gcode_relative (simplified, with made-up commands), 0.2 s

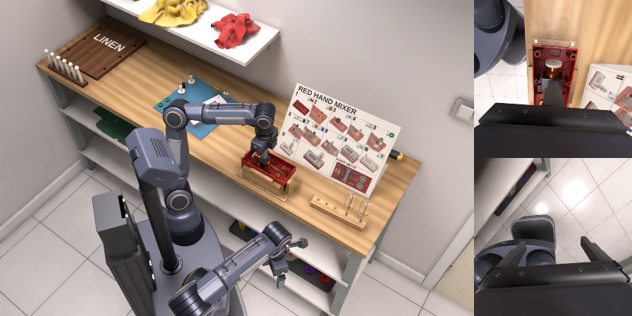R 295 -242 66, 0 0 -100, -1 -100 0, 110. L 406 175 126, 1 2 -100, 80 60 2, 0. Base. Camera 17 -838 1484, 17 60 -79, 95 -30 -2

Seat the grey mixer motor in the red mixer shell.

T1 G91 G1 X0.8 Y0.3 Z-0.2
T2 G91 G1 X-0.2 Y0.5 Z-0.5 A-0.4 B0.5 C0.0 S0.0
